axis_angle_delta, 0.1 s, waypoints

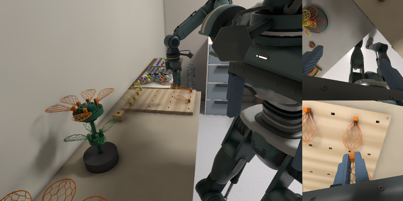R 137 -473 125, -6 1 -100, 17 99 0, 10. L 312 236 345, 0 0 -100, -1 -100 0, 110. Base. Camera 512 404 518, -23 -86 -46, -95 30 -9

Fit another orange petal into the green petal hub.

right position: 9.5 4.5 6.8; rotation: 0.00 -0.04 1.00 31.2; gripper: 0.7
left position: 0.0 0.0 0.0; rotation: 0.36 0.19 0.91 0.5
base: 0.0 0.0 0.0
